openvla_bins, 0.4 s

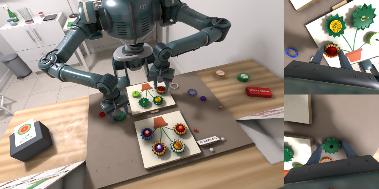R -109 101 652, 9 67 74, -82 47 -33, 65. L 100 -34 704, 9 67 73, -92 -23 32, 48. Base. Camera 568, -9 -67 -74

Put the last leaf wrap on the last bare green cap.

128 128 128 128 128 128 137 128 128 128 128 128 128 133 128 128 128
